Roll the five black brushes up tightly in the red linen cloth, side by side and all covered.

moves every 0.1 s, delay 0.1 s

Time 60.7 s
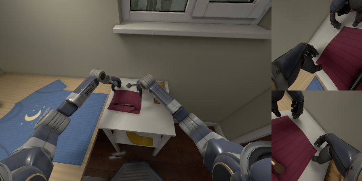C549 R508644374500600500483500599039t515520624i524574625m506574625r490540566l478539559e566612293 L463644382500600500450499413039t515480625i521426625m504426626r487426622l472424609e415598290

hold
L500499499
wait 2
R500500498 L500500498
R498504496 L498504496
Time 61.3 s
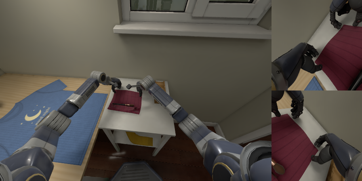C549 R508646374500600500483500599039t515520624i524574625m506574625r490540566l478539559e566612293 L463646382499600500450500413039t515480625i521426625m504426626r487426622l472424609e416599290

R495507495501499501500 L496508494
R496509496 L497510495500500499500
R499509498500500500500 L499509497
R501505499 L500505498
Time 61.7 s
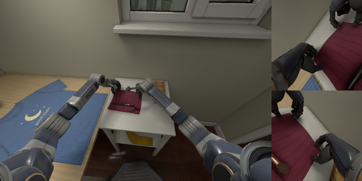C549 R506649373499600500482499598039t515520624i524574625m506574625r490540566l478539559e566614291 L461650380500600500450500413039t515480625i521426625m504426626r487426622l472424609e415601288

hold
hold
R500501498t500504500i500496500m500496500 L500502498t500495500i500503501m500505500r500504500l501505500
R501501497t500505500i500495500m500495500 L499502497i500504501r500505500l501506500
R501501496i500495500m500495500 L499502496t500494500i500505500m500506500r500505500
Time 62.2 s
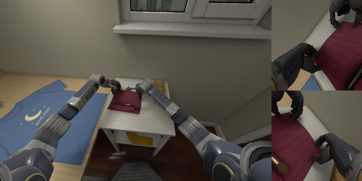C549 R506650373499600500482499598039t515520624i524574625m506574625r490540566l478539559e565614291 L461650381500600500450500413038t515480625i521426625m504426626r487426622l472424609e415602288

R501501497t500504500i500494500m500495500 L499502496t500494500i500507500m500506500r500505500l500505500
R501501497t500504500i500494500m500495500 L498502497t500495500i500507500m500506500r500505500l500505500
R501501496t500504500i500494500m500495500 L498502497t500495500i500507500m500506500r500505500l500505500
R501501496t500504500i500494500m500495500 L498502496t500495500i500508500m500506500r500505500l500505500
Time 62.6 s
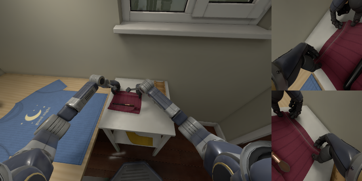C549 R506650372499600501482499598026t515526624i524567626m506567625r490540566l478539559e565615290 L461650380501600500450501413023t515472625i521433626m504435626r487434622l473432609e415602287

R502501496t500504500i499493500m500495500 L498502496t500494500i500508500m500506500r500505500l500505500
R502502496t500504500i499493499m500495500 L498502496t500494500i500508499m500506500r500505500l500505500
R502502496t500504500i499492499m500495500 L497502496t500494500i500510499m500506500r500505500l500505500
R503502496t500505500i499492499m500495500 L497502496t500494500i500509499m500506500r500505500l500505500
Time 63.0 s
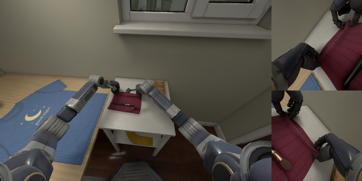C549 R506650371499600501482499598015t515531624i524562626m506560625r490540566l478539559e566615289 L461650378501600500450501413010t515466625i521440627m504443626r487440622l473438609e414603286

R503502496t500505500i500493500m500495500 L497502496t500494500i500508499m500506500r500505500l500505500
R502502496t500505500i499493499m500495500 L497502496t500494500i500508498m500506500r500505500l500505500
R502502496t500505500i499492499m500495500 L498502496t500493499m500506499r500505500l500505500
R502502496t500505500i499492498m500495500 L497502496t500493499i499506498r500505500l500505500
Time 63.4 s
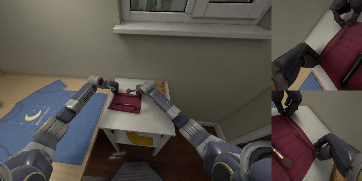C549 R506650370499600501482499598005t515536624i525556626m506555625r490540566l478539559e566616288 L460650378501600500450501413000t515461625i522447626m504449626r487445622l472444609e413604285

R503502496t500505500m500495500 L497503496t501488496i498508497m501504498r500505500l500505500
Rt500506500i499494498m500495500 Lt501480492i498512495m501506496
Ri499498499m500498499 Lt502474488i498517493m501508495
Rt501513496i497493498m499494497r500500499l501500499 Lt502474489m501508496
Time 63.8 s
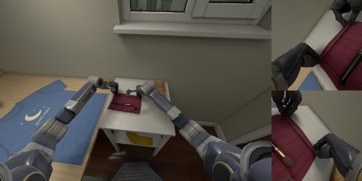C549 R506650369499600501482499598000t515538626i525551626m507551626r490540566l478539559e566616288 L460650377501600500450501413000t515461626i522447626m504450626r487452622l472450609e413604284

Rt501521492i496489496m498490494r500500497l501500497 L498502499
Rt502526489i495486495m498487493 Li494516494
Rr500500497l501500497 L499502499500500501500
R502502499i496486494r500500497
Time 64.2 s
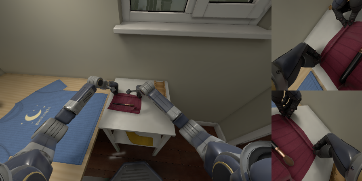C549 R507650368499600501482499598000t516539626i525551626m505550626r490540564l479539557e566616288 L459650377501600500450501413000t517458625i526448626m505452625r487453622l472451609e413604284

Rl501501498
Rr500500497l500501498
Rm497487493l500500498
Rt500526489r500501497l500500498
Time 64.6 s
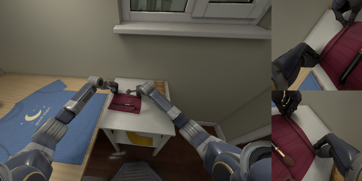C549 R507650368499600501482499598000t518540626i527551626m508550626r490540561l479540554e566616288 L460650377500600501450501413000t516458625i524448626m505452625r487453622l472451609e413604284

Rl500501498
Rr500501498
Rr500501498
Rm502493496l500501499
Rr499501499
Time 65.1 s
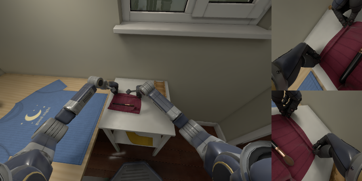C549 R507650368499600501482499598000t518541625i527551626m503545624r490541557l479541552e566616288 L459650377500600501450501413000t516458625i524448626m505452625r487453622l472451609e413604284

R501500497r499501499 L498500497
R500493491r500502499 L497493491
R499487485m500491495 L497487484
R498484482 L496484481e488500490
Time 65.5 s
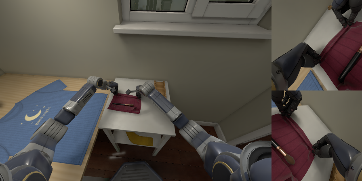C549 R506649366499600500482500598000t518541625i527551626m505546625r490542556l478542551e566617287 L459649375500600500450500413000t515458625i524448626m505451626r487453622l472451609e412605282

R497486480e503501498 L496485480
R496490477 L496489477
R496494474 L495494474
R495497472 L495497471
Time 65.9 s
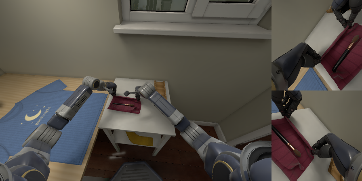C549 R505643359499600501483499598000t519541625i527551626m507546625r490543556l478542551e567618285 L458643368500600501450501413000t515458625i523448626m505451626r487453622l472451609e407606277

R495499470 L495500469
R496500469 L494500470
R496501470 L495500470
R495501470 L495500470e497509475
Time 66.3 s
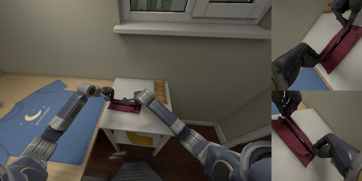C549 R503642345499600501483499598000t519541625i527551626m507546625r490543556l478542551e567623277 L456642354500600501450501413000t515458625i523448626m505451626r487453622l472451609e405612266

R495501471e499506485 L495501471e498508475
R496502473e499506485 L495503473e501510475
R497505477 L496505477
R498508485 L498508485
